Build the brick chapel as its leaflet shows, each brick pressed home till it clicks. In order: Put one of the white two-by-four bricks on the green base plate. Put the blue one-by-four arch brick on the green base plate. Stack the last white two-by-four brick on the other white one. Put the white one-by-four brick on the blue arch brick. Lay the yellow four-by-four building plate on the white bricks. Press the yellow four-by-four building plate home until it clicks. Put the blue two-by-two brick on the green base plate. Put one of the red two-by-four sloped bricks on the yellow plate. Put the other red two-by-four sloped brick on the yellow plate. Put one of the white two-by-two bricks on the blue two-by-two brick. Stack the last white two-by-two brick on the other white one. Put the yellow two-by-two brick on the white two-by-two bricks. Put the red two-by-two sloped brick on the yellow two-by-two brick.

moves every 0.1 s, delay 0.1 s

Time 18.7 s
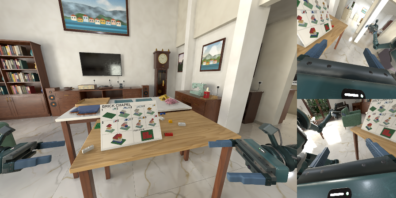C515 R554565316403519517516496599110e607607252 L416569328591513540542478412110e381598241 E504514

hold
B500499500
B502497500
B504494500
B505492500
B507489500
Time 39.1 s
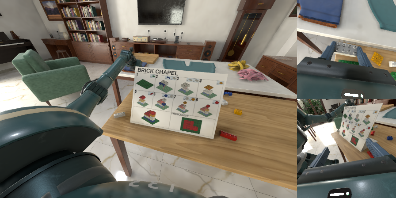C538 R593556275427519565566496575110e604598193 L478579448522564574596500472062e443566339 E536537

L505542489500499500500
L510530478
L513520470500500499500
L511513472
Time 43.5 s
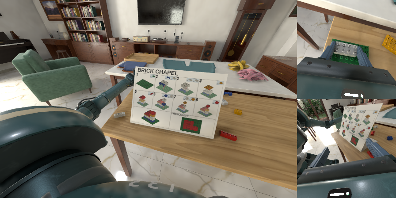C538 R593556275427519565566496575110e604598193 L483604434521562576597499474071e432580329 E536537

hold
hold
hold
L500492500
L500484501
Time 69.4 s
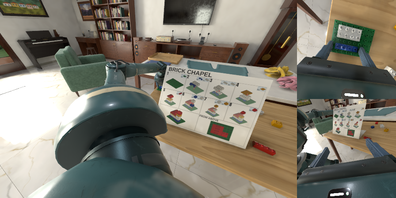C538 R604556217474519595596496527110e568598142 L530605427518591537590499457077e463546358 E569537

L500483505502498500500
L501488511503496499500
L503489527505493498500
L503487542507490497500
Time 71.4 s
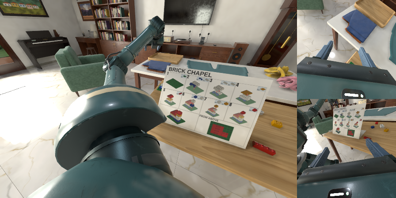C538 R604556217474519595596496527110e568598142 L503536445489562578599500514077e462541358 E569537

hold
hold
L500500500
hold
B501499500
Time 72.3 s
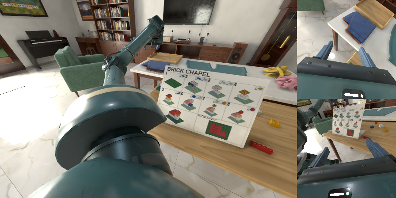C538 R604556217474519595596496527110e568598142 L502536445489561578599500514077e463541358 E569537

B513485497
B515483497
B517481497
B520478496
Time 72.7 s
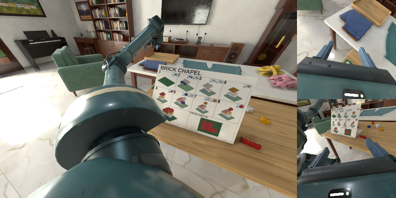C538 R604556217474519595596496527110e568598142 L502536445489561578599500514077e463541358 E569537

B522475495
B523473495
L500500500 B525472495
B527470495
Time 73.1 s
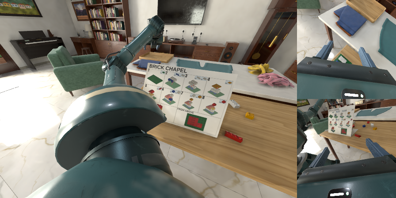C538 R604556217474519595596496527110e569598142 L502536445489561578599500514077e463541358 E569537

B529468494
B530466494
B531464494
B532463494
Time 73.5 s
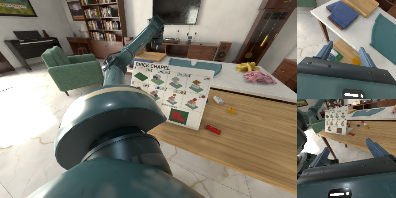C538 R604556217474519595596496527110e568598142 L502536445489561578599500514077e463541358 E569537

B533462493
B533462493
B534462493
B535462493
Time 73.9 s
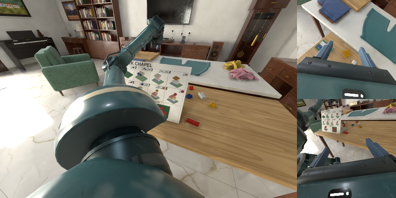C538 R604556217474519595596496527110e568598142 L502536445489561578599500514077e462541358 E569537

B535461493
B534461493
B534461493
B533462493
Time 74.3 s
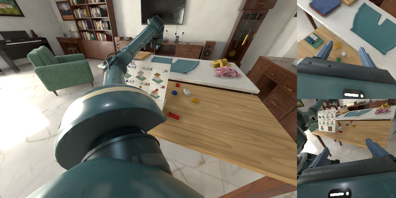C538 R604556217474519595596496527110e568598142 L502536445489561578599500514077e462541358 E569537

B533463494
B532464494
B531465494
B529466494
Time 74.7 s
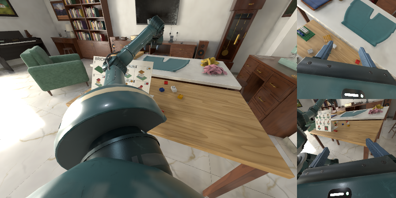C538 R604556217474519595596496527110e568598142 L502536445489561578599500514077e462541358 E569537

B528468494
B527469494
B525472495
B523474495
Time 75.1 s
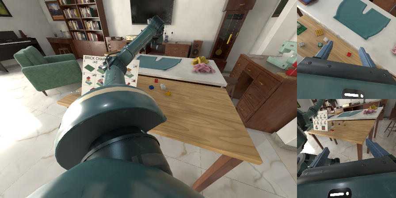C538 R604557217474519595596496527110e568598142 L502536445489561578599500514077e462541358 E569537

B521476496
B520478496
B517481497
B514484497
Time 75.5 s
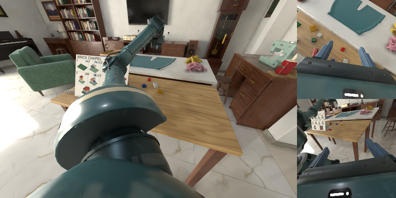C538 R604556217474519595596496527110e568598142 L502536445489561578599500514077e462541358 E569537

B512487497
B510489498
B507492499
B504495499
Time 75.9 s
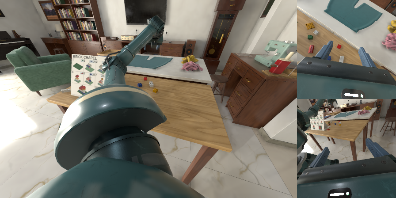C538 R604557217474519595596496527110e568598142 L502536445489561578599500514077e462541358 E569537

B502498499
hold
hold
hold
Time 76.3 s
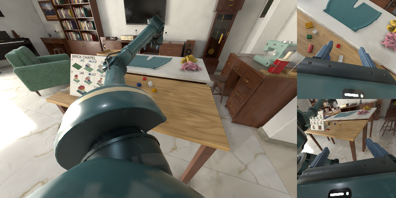C538 R604556217474519595596496527110e568598142 L502536445489561578599500514077e463541358 E569537

hold
L500509500500500500476
L500519500
L500530500
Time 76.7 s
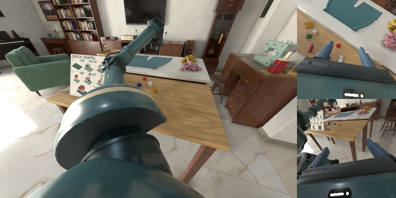C538 R604556217474519595596496527110e568598142 L503540445489561578599500514066e460541357 E569537

L500539499
L500545497499501500500
L500548496
L499548495
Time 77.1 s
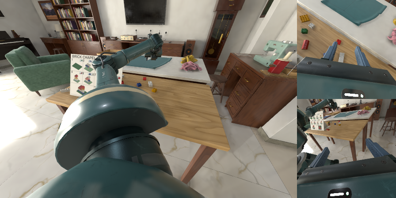C538 R604556217474519595596496527110e568598142 L503559445489561578599500514053e453539354 E569537

L499549495500501500500
L501550497
L502548499
L503547501
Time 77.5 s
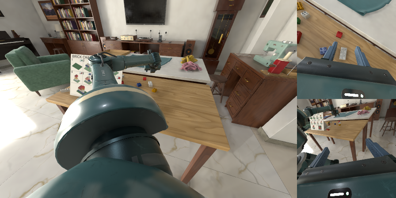C538 R604556217474519595596496527110e568598142 L503581443490561578599500513053e451538354 E569537

L503541504
L502532503499499500500
L501522501
L501511500
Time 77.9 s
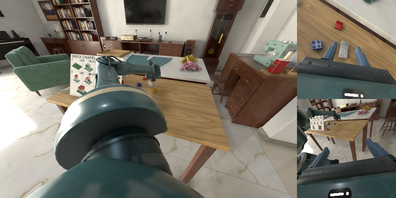C538 R604556217474519595596496527110e568598142 L504595445489562578599500514053e455541355 E569537

hold
hold
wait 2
L498504504
L496509508
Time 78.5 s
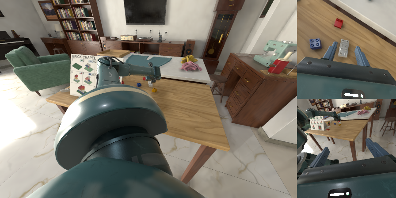C538 R604556217474519595596496527110e568598142 L504596445489562578599500513053e456541356 E569537

L497516509500500499500
L497519508
L498517505
L499514502
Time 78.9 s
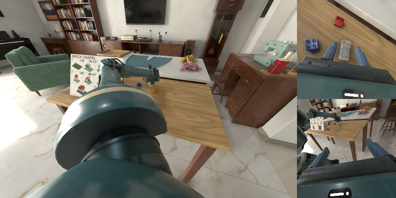C538 R604556217474519595596496527110e568598142 L503603449490562578599500514053e459544357 E569537

L500508500
hold
hold
L500500500500500500465
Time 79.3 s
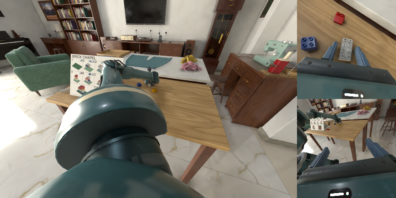C538 R604556217474519595596496527110e568598142 L503606449490562578599500514053e459545357 E569537

hold
hold
hold
hold
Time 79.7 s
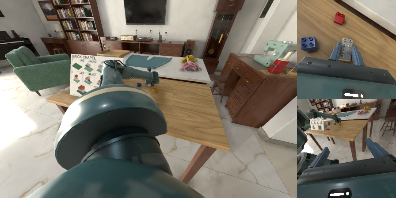C538 R604556217474519595596496527110e568598142 L503606449490562578599500514030e459545357 E569537

hold
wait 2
L500492500
L500482501
L500470501
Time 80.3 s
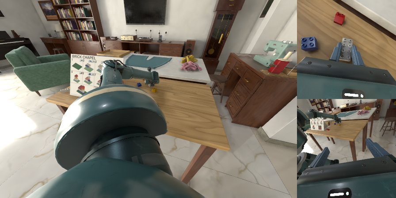C538 R604556217474519595596496527110e568598142 L503604449490562578599500514030e458543357 E569537

L500462500
L500456501500499500500
L500453502
L500452501
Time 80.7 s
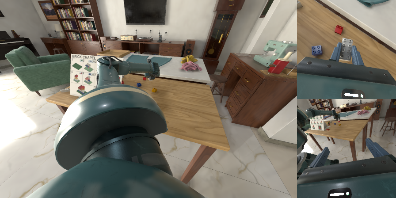C538 R604556217474519595596496527110e568598142 L503586449489562578599500514030e455540355 E569537

L500451500499500500500
L501451500
L502452500
L502452500
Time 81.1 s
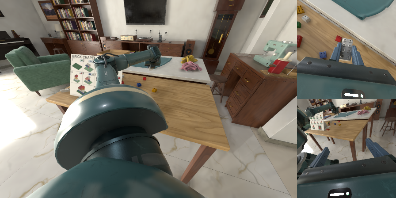C538 R604556217474519595596496527110e568598142 L503565449489563577599500514030e456540355 E569537

L501452501
L501454501502500500500
L501459500
L500468500
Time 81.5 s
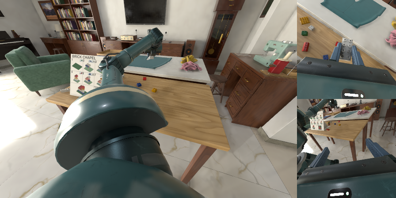C538 R604556217474519595596496527110e568598142 L503544449489562578599499514030e462542358 E569537

L500479501501500501500
L500489501e505498501
hold
hold
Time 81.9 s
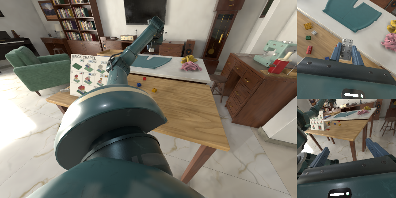C538 R604557217474519595596496527110e568599142 L503537449489562578599500514030e466542359 E569537

hold
hold
B499501500
B497503500
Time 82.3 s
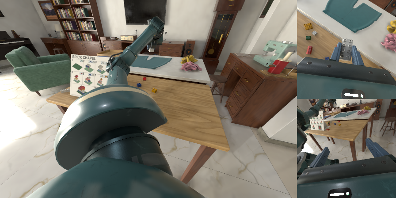C538 R604557217474519595596496527110e568599142 L503537449489562578599500514030e466542359 E569537

B494506500
B492508500
B490509500
B487511501
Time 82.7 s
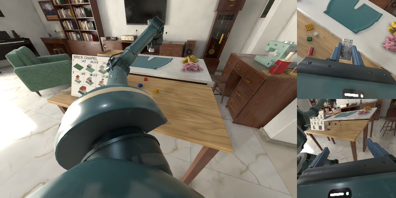C538 R604557217474519595596496527110e568599142 L503537449489562578599500514030e466542359 E569537

L500500500 B485514501
B483516501
B481518500
B479519500
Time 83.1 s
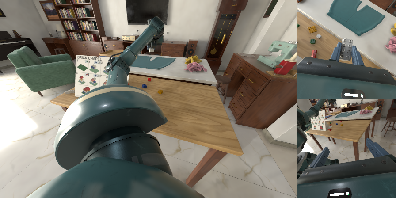C538 R604557217474519595596496527110e568599142 L503537449489562578599500514030e466542359 E569537

B477521501
B475523501
B473525501
B471527501
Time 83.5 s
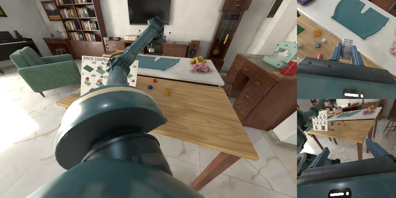C538 R604557217474519595596496527110e568599142 L503537449489562578599500514030e466542359 E569537

B470528501
B468530501
B467531501
B465533501
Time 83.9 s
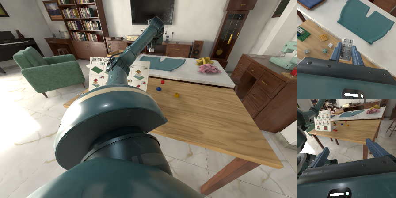C538 R604557217474519595596496527110e568599142 L503537449489562578599500514030e466542359 E569537

B464534501
B463534501
B462535501
B461537501
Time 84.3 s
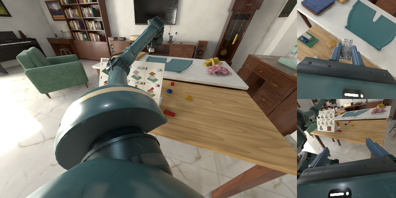C538 R604557217474519595596496527110e568599142 L503537449489562578599500514030e466542359 E569537

B459538501
B458538501
B459538501
B459539501
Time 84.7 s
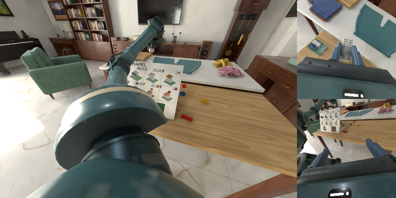C538 R604557217474519595596496527110e568599142 L503537449489562578599500514030e466542359 E569537

B458540502
B457540502
B457539501
B457539501
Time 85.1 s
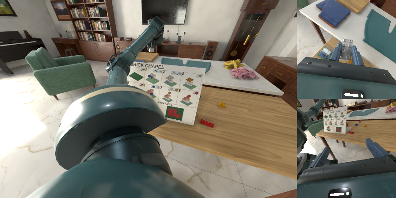C538 R604557217474519595596496527110e568599142 L503537449489562578599500514030e466542359 E569537

B458539501
B458540501
B458539501
B458538502
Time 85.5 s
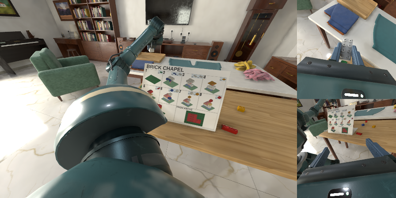C538 R604557217474519595596496527110e568599142 L503537449489562578599500514030e466542359 E569537

B459538502
B460538501
B462536501
B462535501
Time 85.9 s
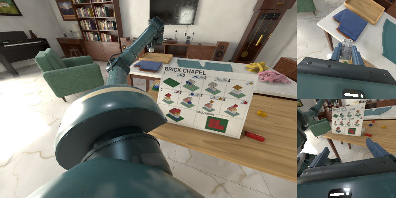C538 R604557217474519595596496527110e568599142 L503537449489562578599500514030e466542359 E569537

B463534501
B464533501
B466532501
B467531501
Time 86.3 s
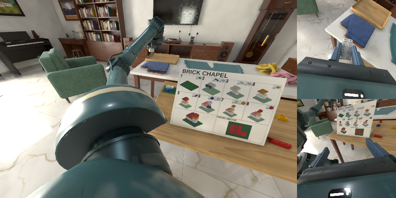C538 R604557217474519595596496527110e568599142 L503537449489562578599500514030e466542359 E569537

B469529501
B470528501
B472526501
B474524501
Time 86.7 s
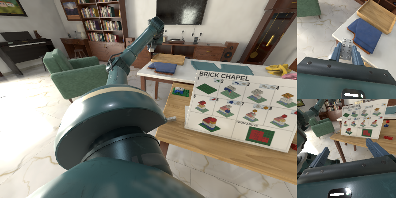C538 R604557217474519595596496527110e568599142 L503537449489562578599500514030e466542359 E569537

B475523500
B477521500
B480519501
B482517501
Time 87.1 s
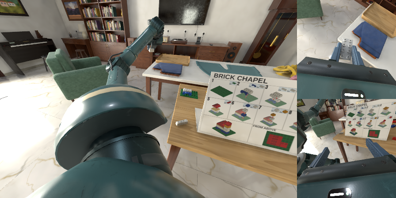C538 R604557217474519595596496527110e568599142 L503537449489562578599500514030e466542359 E569537

B484515500
B486513500
B488511501
B490509501
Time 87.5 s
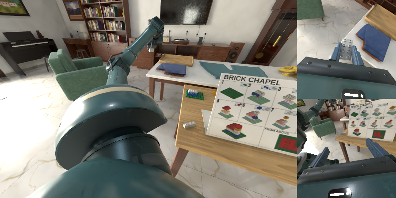C538 R604557217474519595596496527110e568599142 L503537449489562578599500514030e466542359 E569537

B493507500
B495505500
hold
B499501499
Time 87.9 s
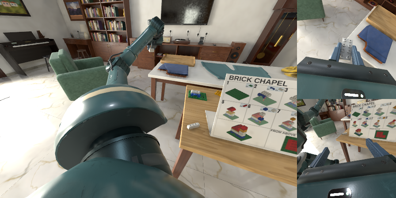C538 R604557217474519595596496527110e568599142 L503537449489562578599500514030e466542359 E569537

B499503498
B498506495
B496509493
B495512490
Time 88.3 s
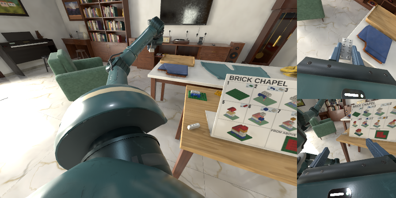C538 R604557217474519595596496527110e568599142 L503537449489562578599500514030e466542359 E569537

B495516488
B494519485
B492522483
B491524481
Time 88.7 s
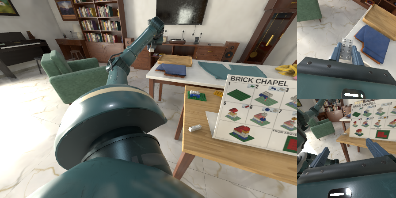C538 R604557217474519595596496527110e568599142 L503537449489562578599500514030e466542359 E569537

B491527479
B491529477
B490530475
B489532474
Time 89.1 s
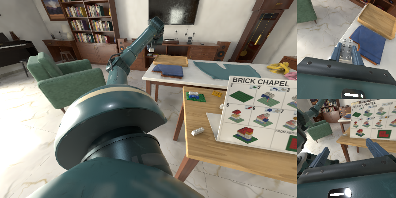C538 R604557217474519595596496527110e568599142 L503537449489562578599500514030e466542359 E569537

B488534473
B488536471
B488537470
B487538470
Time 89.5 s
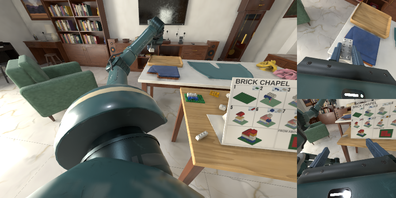C538 R604557217474519595596496527110e568599142 L503537449489562578599500514030e466542359 E569537

B487539469
B487539469
B487539469
B487539469
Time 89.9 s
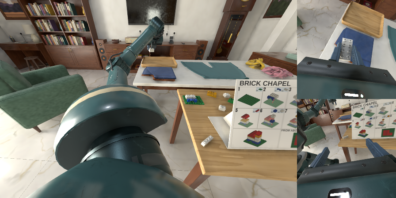C538 R604557217474519595596496527110e568599142 L503537449489562578599500514030e466542359 E569537

B488538470
B488537471
B488535472
B488534472
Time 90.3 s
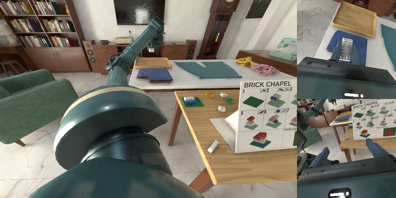C538 R604557217474519595596496527110e568599142 L503537449489562578599500514030e466542359 E569537

B489534473
B489532475
B490529477
B491527478
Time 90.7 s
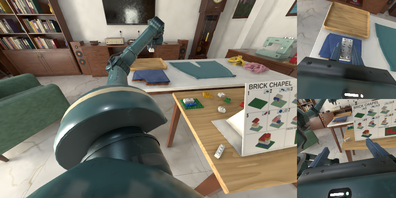C538 R604557217474519595596496527110e568599142 L503537449489562578599500514030e466542359 E569537

B492524480
B492522483
B493519485
B494516487
